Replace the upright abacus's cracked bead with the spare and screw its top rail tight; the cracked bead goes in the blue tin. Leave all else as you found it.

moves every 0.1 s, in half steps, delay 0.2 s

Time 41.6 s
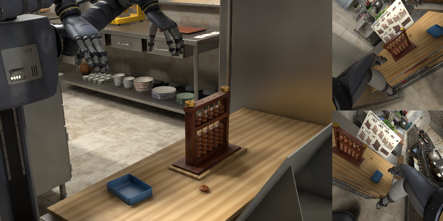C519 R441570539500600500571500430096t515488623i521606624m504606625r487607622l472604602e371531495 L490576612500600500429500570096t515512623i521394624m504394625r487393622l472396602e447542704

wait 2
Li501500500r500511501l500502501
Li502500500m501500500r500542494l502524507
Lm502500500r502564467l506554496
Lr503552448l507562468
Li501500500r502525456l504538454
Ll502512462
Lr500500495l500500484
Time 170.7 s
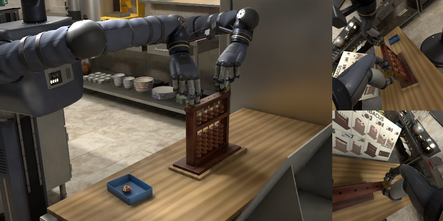C519 R509597535500600500522500402022t515529624i524566625m506565624r490542556l478542551e445546503 L538597568500600499561501580021t516470624i524434626m507434626r490458556l478459552e505564643

R498500500500392500500i500502500m500503500 L500500500498396500500t500505500i499495499m500493499r500501502l500501504
R500500500500396500500t500497500r500499502l500500501e447514420 L500500498498402500500t499504500i500495499m500495499r500501506l500501503
R500500500502400500500t500497501i500500501r500499504l501497503 L498500498498408500500i500497500m500497500r500501505
R498498500502404498500m500501501l501498505 L498498498498412500500i500499500l501501505
R498500500502406498500i500501501r500499507l500499503e460524451 L498498498500412500500i500501500m500501500r500500502l501501504
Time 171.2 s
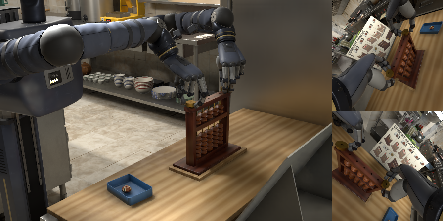C519 R508597534499600499585500448031t515525623i524571625m507571625r490542556l478542551e434546483 L538597568500600501487499599033t516476624i523429625m506429625r490459558l478460553e500562662

R500500500502408498500l500500502 L500500498500412500500r500500502l501501504e507498482
R502498500502410498500i500501500r500499505l500500502 L500500498500414500500r500500502l500500502
R502500500502410500500 L500502498500416500500r500500502
R502500500502412500500 L500500498500416500500r500500502
R502500500502408498500l500500502e533576523 L500500498500412500500e514474431
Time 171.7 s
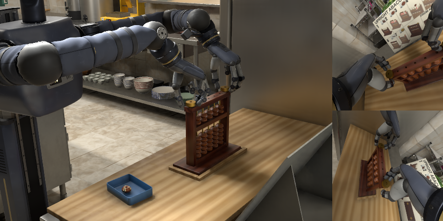C519 R508597534499600499595501532035t515522624i524572626m507572625r490540564l478539556e426554472 L538597568500600500419500558036t515478624i524428625m506428625r490460563l479461559e500559660

R500500500500402498500t500502500i500496500m500498500l501500503e550582546 L500500498502406502500t500499500m500502500
R500502498500394500500t500510500i500488500m500489500 L500500500502398502500t500490500i500509500m500510500e509472408
R502502500500388500500t500503499i499497499m499498499 L500502498502394502500t500489500i500511500m500512500e501458400
R500500502500414500500t500508498i499496498m499496498r500500499l500500499 L498500500502418502500t500489500i500511500m500507500e493454420
R498498500500456500500t501510497i499495498m500496498r500500497l500500497 L498498500502458500500t501502500i500504500m500500499e492466456
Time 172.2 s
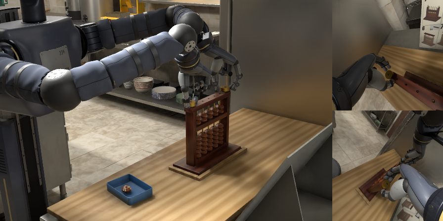C519 R508597534500600500536500593033t515523624i524570626m507571626r490540566l479539559e436570481 L538597568500600499402500479034t515478624i524428625m506429625r490460565l479461560e504553641

R498498498498516500500t501513497i499494498m500495498 L498498500502514500500t501496499i499500500m500503499e492474508
R500498500498572500500t500507498i499496499m500497499r500500497l501500497 L500500500502568502500t502490497i499502499m500506498r500499499l500500499
R498500500498600500500t500508498i499495499m500495499r500500497 L498500502500596502500t502483495i499505498m500509497r500500497l501500497
R498498500500606498500t501509498m500494498l501500498 L498500502500600500500t501482495i499508498m500509497
R500498500500602498500t502511498i499493499m500492498r500500497l500500498e448480444 L498500502500596500500t499483495r500500497
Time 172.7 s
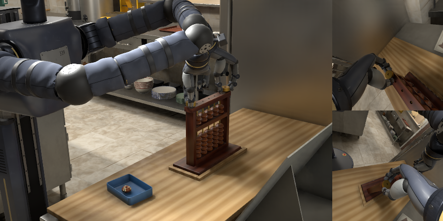C519 R509597534500600500511500599022t515530623i524565625m506567625r491540563l479539557e438569485 L538597567500600500410500456022t515473625i523437626m506436626r490460565l479461560e503545636

R500500498502598498500t502512497i499493498l500500498 L500498502500592500500i499508498r500500497l501500497
R500500498502594498500r499500497l500500498 L500498502498590500500
R500500500500594500500r499501498l500501498 L500500502498588500500t498484495r500500497
R500500500500594500500m499492497e510474512 L502500502498588500500r500500497l500500498
R500500500500594498500r500501499l500501499 L504498502498588502500
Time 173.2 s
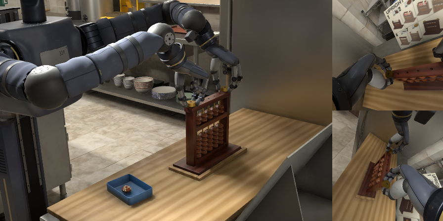C519 R508597534500600500586500551021t515530624i524565625m507567625r491540559l479539554e427565472 L538597568500600501409500542020t516472624i524437626m507437626r491460561l480461555e500551658

R500500498500592500500 L504498502500588502500
R500498500500594500500t501507498i499495499m500495498r500501499l500501499 L504498502500590500500r499499499l500499498
R502500500498596500500t501506498m500496499e544472559 L504498502498592500500
R502500500498596500500r500501499l500501499 L504498502498590500500
R500500502500590502500t503508498m500498499r500502499e543468573 L504500502498588502500t497485495r500499499l500499499
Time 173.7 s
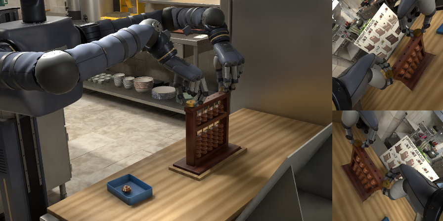C519 R508597534500600501594500467020t515530624i524565625m506565625r490541557l478541552e434559479 L538597568500600501469499595020t516471624i524437626m507436626r491460558l479461553e499558662

R500500502500584502500t504510498e531444573 L502500502500584502500
R502500500500576500500t506512497i499495498e525440573 L502500500500574502500
R502498502500566500500t505509498i499496499m500499500 L502500500500564502500t497489497i499507498m499507498r500499499l500499500
R502498502500544500500t502503500i500498500m500499500 L500498502500544500500t499496499i500503499m500502499r499500500l500500501
R502500500500524500500t501498500i499500500m500501500r500499500 L500500500500524500500t499501500i500499500m500499500r500500501l500501500
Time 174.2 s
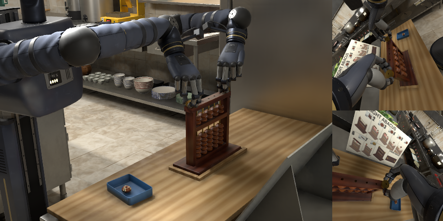C519 R508597534500600500540500409020t512529623i524565625m506563624r490543556l478542551e443547498 L538597568500600500545500589020t517471624i524436626m507436626r490459557l478459551e504562648

Rt501496500i500501500m500503500 Lt499502500i500497500m501498500r500501501l500501500
Rt501496500i500503500m500504500 Lt499504500i500497500m501498499
Rt501496500i500504500m500505500 Lt499504500i500496500m500496500
Ri500504500r500500501l500500501 Lt499505500i499493499m500493499r500500503l501501503
Rt502497501i500503500m500503501r500499502l500498504 Lr500501504
